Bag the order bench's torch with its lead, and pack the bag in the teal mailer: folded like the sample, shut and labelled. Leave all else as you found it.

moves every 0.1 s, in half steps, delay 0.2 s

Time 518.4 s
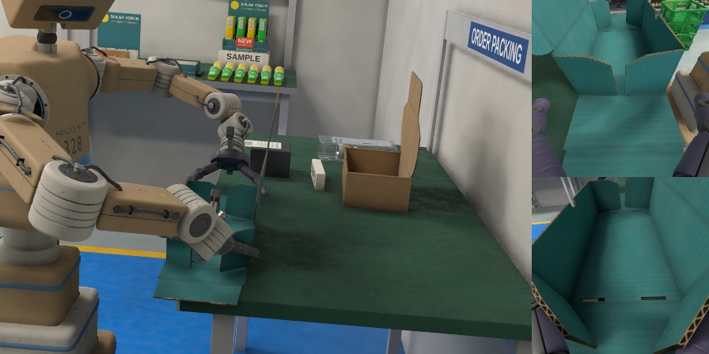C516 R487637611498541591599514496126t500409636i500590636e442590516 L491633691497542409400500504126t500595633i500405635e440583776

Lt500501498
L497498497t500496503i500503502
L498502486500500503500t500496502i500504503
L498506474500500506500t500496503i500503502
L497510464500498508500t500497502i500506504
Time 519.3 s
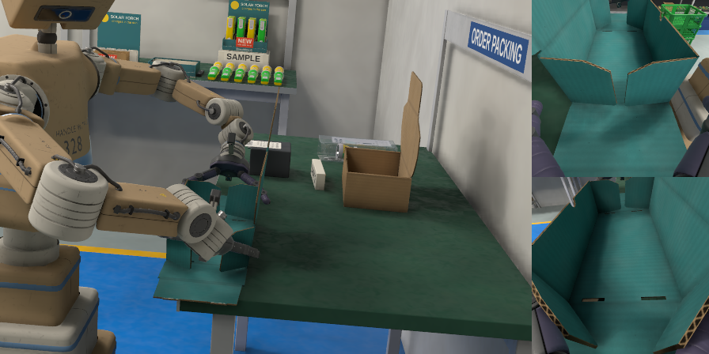C516 R487637611498541591599514496126t500409636i500590636e442590516 L490636684494541409400494503126t500597630i500405633e444586773

L497496473
L497492481500500503500
L496492487501500504500t500500501
L498494491
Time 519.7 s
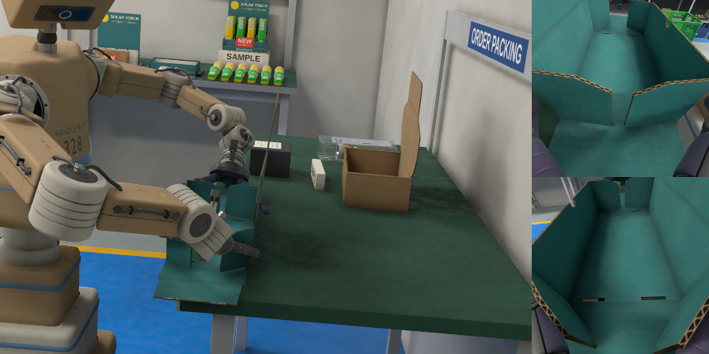C516 R487637611498541591599514496126t500409636i500590636e442590516 L490637676492540409401488503126t500598629i500403632e448589770

hold
hold
hold
Rt500501501i500499501 Lt500493505i500506503
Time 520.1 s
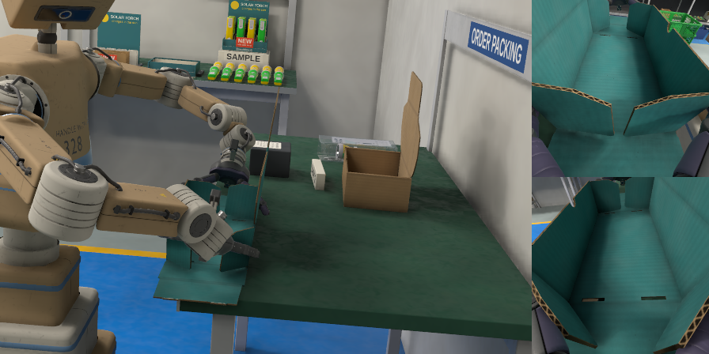C516 R487637611498541591599514496126t500409636i500590636e442590516 L490636674491541409401486503126t500598630i500403632e449589769

Rt500499500i500500501
Rt500498498i500502498 Li500506503
Rt500496496i500504497 Lt500497502
Rt500496496i500505497 Lt500494504i500507505
Lt500490506i500513508
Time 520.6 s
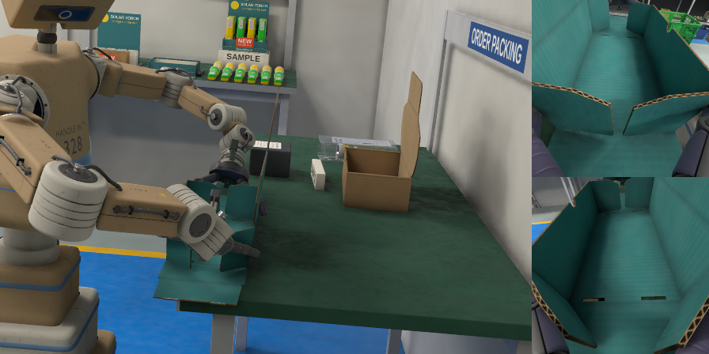C516 R487637611498541591599514496126t500407635i500592635e442590516 L490636674491541409401486503126t500593634i500408635e449589769

Rt500498498i500503498
Lt500491505i500513506
Lt500495503i500507503
Lt500497502i500502501
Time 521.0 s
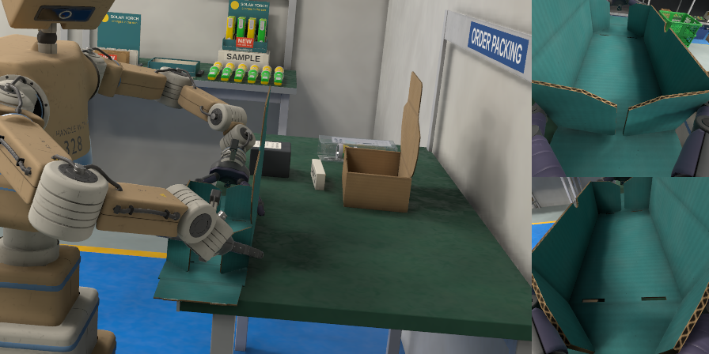C516 R487637611498540591599514496126t500403631i500597632e442590516 L490636674492541409401487503126t500588637i500413638e449589769

R499498493499500496500 Lt500498502i500499500
R497498481499500490500 Lt500499501i500498499
R497498467498498486500t500500501 Li500498499
R496502457495498483500t500502502i500497502 Lt500499500
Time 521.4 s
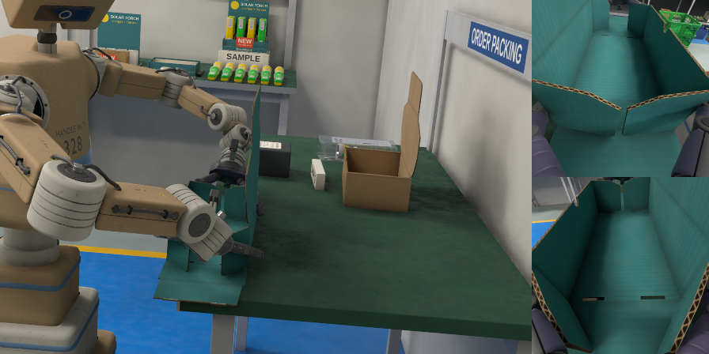C516 R487637610499541591599511496126t500403630i500596632e441590516 L490636674491541409401486503126t500588637i500413638e449589769

R496508452495498486500t500505504i500492505
R496516452495500491500t500506504 Lt500499500
R496518457496500496500t500500499i500501499 Lt500499501i500501501
R496516466496500498500
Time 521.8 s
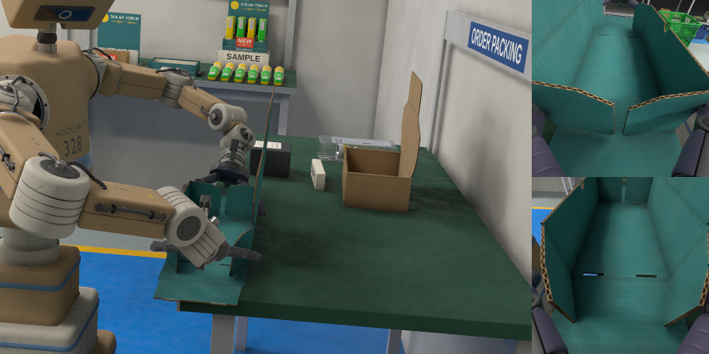C516 R487638601502543590600501497126t500406633i500592635e436588512 L490636674491541409401486503126t500589636i500410636e449589769

R498508477 Li500502501
R499502490
hold
Lt500499501i500502501
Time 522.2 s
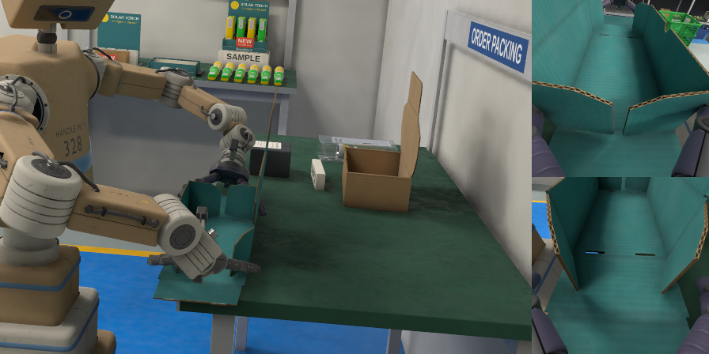C516 R487642594503545589600499497126t500405631i500594633e434587511 L490636674491541409401486503126t500590636i500409636e449589769

hold
Rt500510509i500488509
R496498501503500500500
R494498500t500511508i500489507
R496496496t500514509i500485508 Li500501501
R499494496t500513507i500485506
